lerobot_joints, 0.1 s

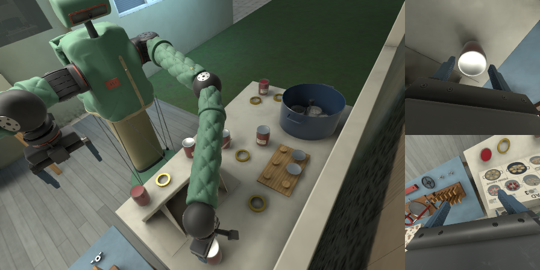R joints 117 63 -100 115 -73 98 -128, 655 -345 1204, 0 0 -100, 0 100 0, 110. L joints 88 -3 -101 48 96 -80 74, 959 -175 889, 0 0 -100, 40 -92 0, 76. Torso joints 656. Base. Camera 1180 -261 1621, -60 40 -70, 66 74 -14
{"right_j1.pos": 117.4, "right_j2.pos": 63.2, "right_j3.pos": -99.5, "right_j4.pos": 115.2, "right_j5.pos": -72.7, "right_j6.pos": 98.3, "right_j7.pos": -127.8, "right_grip.pos": 100, "left_j1.pos": 87.9, "left_j2.pos": -2.5, "left_j3.pos": -101.4, "left_j4.pos": 47.9, "left_j5.pos": 95.9, "left_j6.pos": -79.8, "left_j7.pos": 73.7, "left_grip.pos": 69, "t1.pos": 655.6, "forward.pos": 0.0, "left.pos": 0.0, "turn_left.pos": 0.0}

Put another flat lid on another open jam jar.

{"right_j1.pos": 117.4, "right_j2.pos": 63.2, "right_j3.pos": -99.5, "right_j4.pos": 115.2, "right_j5.pos": -72.7, "right_j6.pos": 98.3, "right_j7.pos": -127.8, "right_grip.pos": 100, "left_j1.pos": 88.1, "left_j2.pos": -2.4, "left_j3.pos": -101.2, "left_j4.pos": 48.1, "left_j5.pos": 95.9, "left_j6.pos": -80.1, "left_j7.pos": 73.8, "left_grip.pos": 69, "t1.pos": 655.8, "forward.pos": -0.1, "left.pos": 0.0, "turn_left.pos": 0.0}
